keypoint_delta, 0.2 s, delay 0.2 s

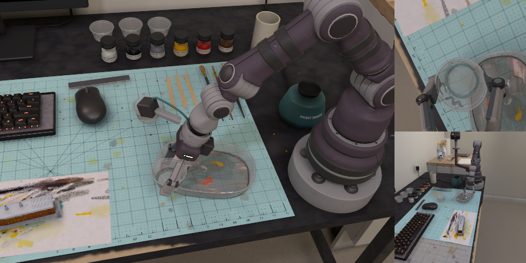R -12 580 431, -37 93 -1, -3 0 100, 55. Camera 653, 5 74 68, 100 -7 0

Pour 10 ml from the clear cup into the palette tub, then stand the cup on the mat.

R455521467488495505488495496
